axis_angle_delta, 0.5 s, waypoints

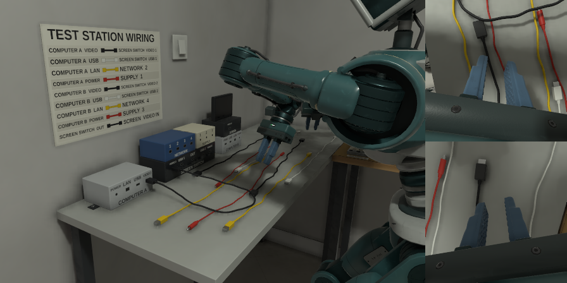R 360 -520 89, 21 -45 -87, -90 -43 0, 24. L 355 3 89, 18 48 -86, 93 -37 -1, 24. Base. Camera -28 906 420, 51 -81 -27, -84 -54 1

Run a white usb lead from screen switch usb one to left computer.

right position: -5.6 -17.9 -1.3; rotation: -0.01 0.00 -1.00 19.0
left position: -5.5 -7.1 -1.8; rotation: -0.01 -0.02 1.00 19.8
